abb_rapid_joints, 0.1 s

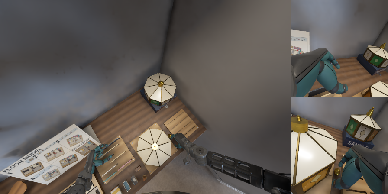R joints -19 57 -54 107 142 23 -84, 204 -207 848, -6 23 -97, 96 26 0, 26, tips 15 18 125, 15 75 126, 6 44 74, -10 40 67. L joints -37 73 -48 123 98 42 1, 199 216 988, 27 -69 -67, -93 -36 0, 32, tips 15 -14 124, 15 -79 126, 6 -44 74, -10 -40 66. Torso joints 682. Base. Head -7 69. Camera 215 -7 1740, 36 -4 -93, -12 -99 0
T_ROB_R: MoveAbsJ [-19.0,57.3,-54.5,107.3,142.1,22.5,-84.4], vmax, fine, tool0;
T_ROB_R: g_MoveTo 26.3;
T_ROB_R: Set_thumb [15.0,18.2,124.8];
T_ROB_R: Set_index [15.3,75.5,125.7];
T_ROB_R: Set_middle [6.1,43.6,74.4];
T_ROB_R: Set_ring [-9.8,40.3,66.5];
T_ROB_L: MoveAbsJ [-37.0,72.8,-48.4,123.5,98.0,42.1,1.5], vmax, fine, tool0;
T_ROB_L: g_MoveTo 32.4;
T_ROB_L: Set_thumb [14.8,-14.2,124.4];
T_ROB_L: Set_index [15.1,-79.2,125.7];
T_ROB_L: Set_middle [6.3,-44.0,74.5];
T_ROB_L: Set_ring [-9.8,-40.0,65.9];
Set_torso [681.7];
Set_base [0.0,0.0,0.0];
Set_head [-6.8,68.7];

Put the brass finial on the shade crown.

T_ROB_R: MoveAbsJ [-8.7,59.3,-61.7,105.2,148.2,17.3,-93.0], vmax, fine, tool0;
T_ROB_R: Set_thumb [14.3,17.8,124.5];
T_ROB_R: Set_index [15.2,75.6,125.7];
T_ROB_R: Set_middle [6.0,42.9,74.6];
T_ROB_R: Set_ring [-9.8,40.3,66.9];
T_ROB_L: MoveAbsJ [-37.1,72.8,-48.4,123.5,98.0,42.1,1.5], vmax, fine, tool0;
T_ROB_L: Set_thumb [14.9,-13.8,124.4];
T_ROB_L: Set_index [15.2,-79.4,125.7];
T_ROB_L: Set_middle [6.3,-44.0,74.6];
T_ROB_L: Set_ring [-9.9,-39.9,65.5];
